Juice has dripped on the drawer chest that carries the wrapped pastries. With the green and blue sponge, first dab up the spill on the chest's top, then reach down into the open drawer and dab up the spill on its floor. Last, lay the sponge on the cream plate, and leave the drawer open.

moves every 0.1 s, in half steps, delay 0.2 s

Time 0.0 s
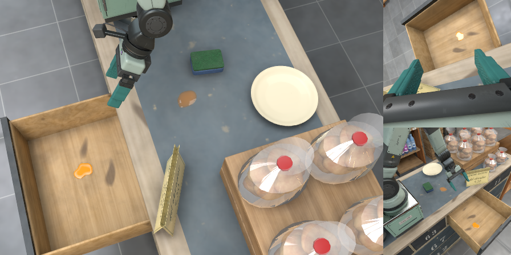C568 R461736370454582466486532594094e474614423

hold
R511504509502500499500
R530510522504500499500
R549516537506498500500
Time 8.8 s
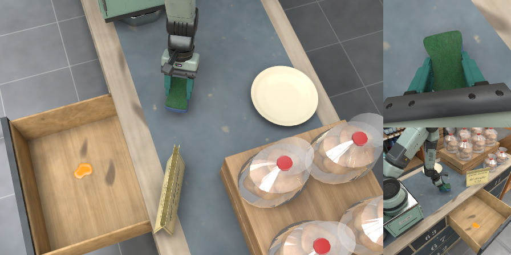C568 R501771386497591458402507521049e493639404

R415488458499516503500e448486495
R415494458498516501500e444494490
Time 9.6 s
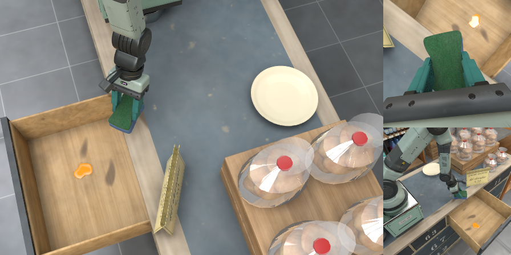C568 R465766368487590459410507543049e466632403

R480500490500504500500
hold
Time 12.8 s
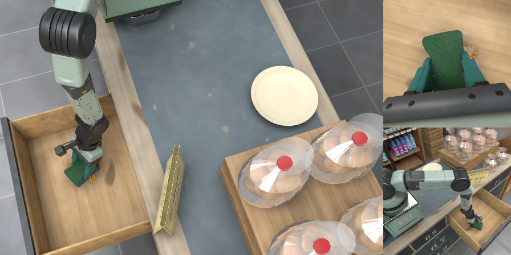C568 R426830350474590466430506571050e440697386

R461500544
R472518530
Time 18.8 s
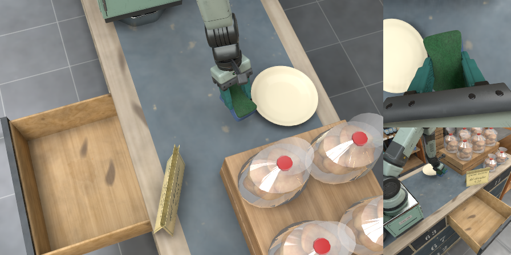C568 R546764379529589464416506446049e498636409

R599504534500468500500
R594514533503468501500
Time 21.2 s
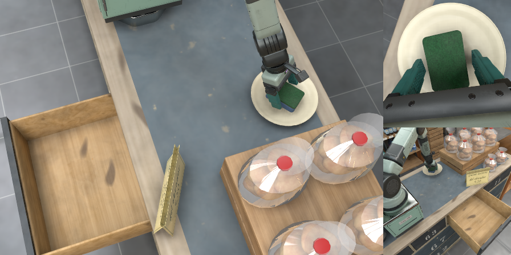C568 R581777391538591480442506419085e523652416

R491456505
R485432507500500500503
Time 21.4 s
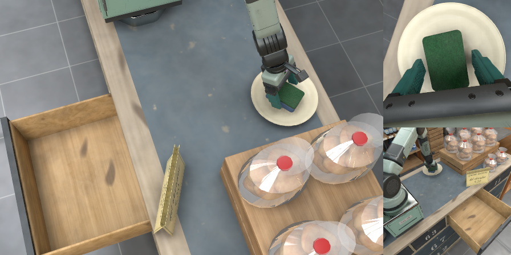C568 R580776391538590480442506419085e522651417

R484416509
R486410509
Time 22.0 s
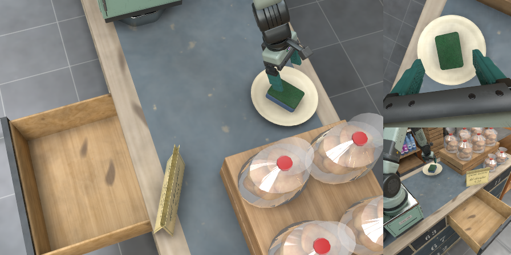C568 R576752393538590480442506419088e517632427

R500492500
hold
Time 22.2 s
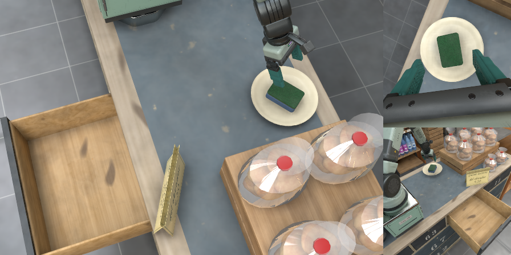C568 R576748393538590480442506419088e516628431

hold
hold
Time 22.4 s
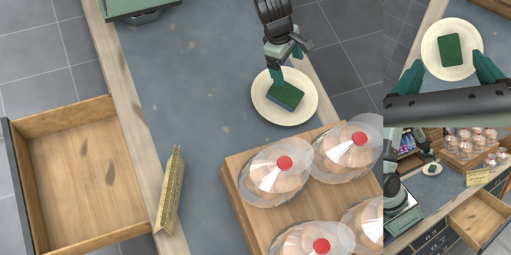C568 R576747393538590480442506419088e516627432

hold
hold
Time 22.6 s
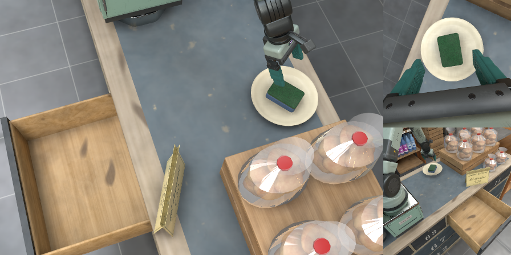C568 R576747393538590480442506419088e516627432

hold
hold
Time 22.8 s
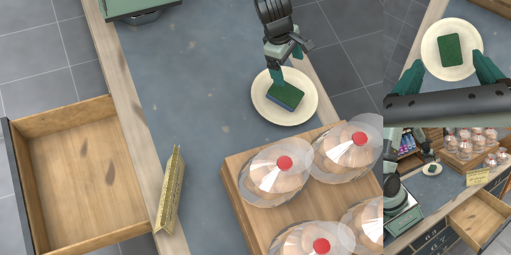C568 R576747393538590480442506419088e516627432

hold
hold
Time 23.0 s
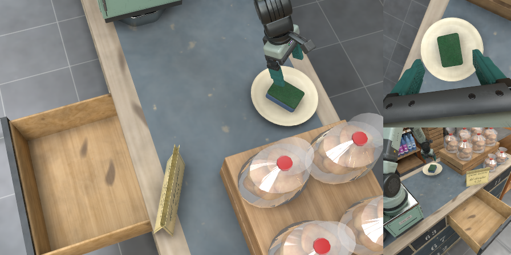C568 R576747393538590480442506419088e516628432

hold
hold
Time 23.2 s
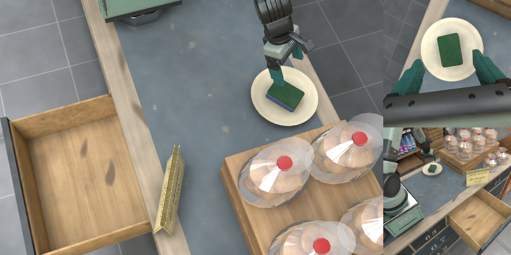C568 R576747393538590480442506419088e516628432

hold
hold
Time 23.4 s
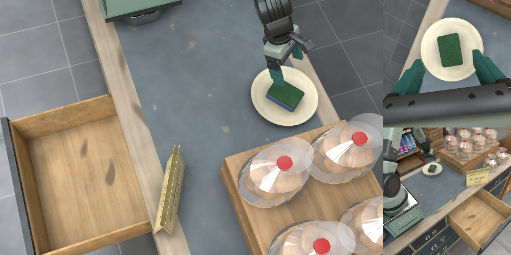C568 R576747393538591480442506419088e516628432

hold
hold
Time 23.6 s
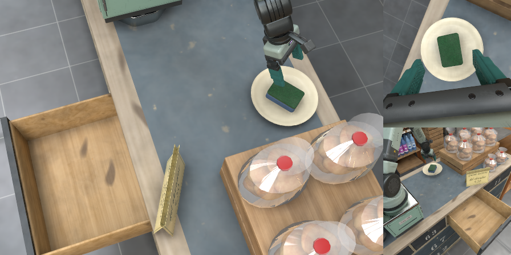C568 R576747393538591480442506419088e516628432

done
